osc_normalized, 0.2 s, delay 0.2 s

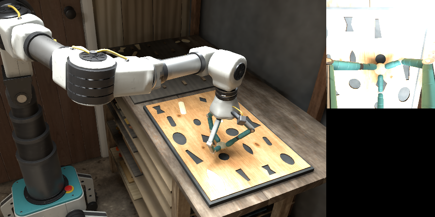R 530 -559 28, 3 -1 -100, -86 51 -3, 26, tips 0 -18 166, 17 9 167, -18 10 167. Base. Camera 32 -1200 716, 35 75 -56, 91 -42 0

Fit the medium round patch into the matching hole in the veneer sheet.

[0.000, -0.006, -0.022, 0.000, 0.000, 0.000, 0.88, 0.000, 0.000, 0.000, 0.000, 0.000, 0.000, 0.000, 0.000, 0.000, 0.000, 0.000, 0.000]
